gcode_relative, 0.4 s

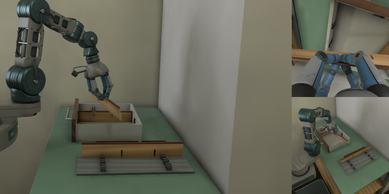R 525 228 191, 27 -4 -96, 48 87 10, 7, tips 0 -12 157, 12 0 157, 0 14 157, -14 0 157. Base. Camera 458 -1454 534, 15 97 -20, 99 -15 4

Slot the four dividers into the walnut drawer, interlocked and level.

G91 G1 X-18.1 Y69.0 Z-0.2 A-2.0 B8.2 C-12.5 S0.0
